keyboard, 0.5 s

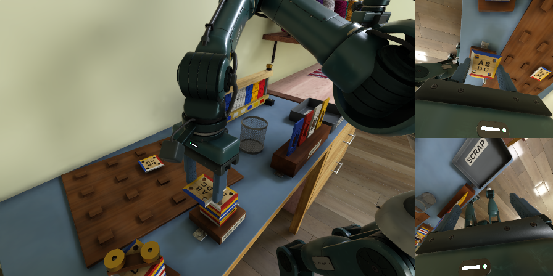R 517 138 782, 0 100 0, 96 0 29, 110. L -2 295 296, 0 100 0, -74 0 68, 58. Base. Camera 439, 1 53 84, 100 -2 0

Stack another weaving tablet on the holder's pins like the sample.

L> d29 f5 w30 e1 x10
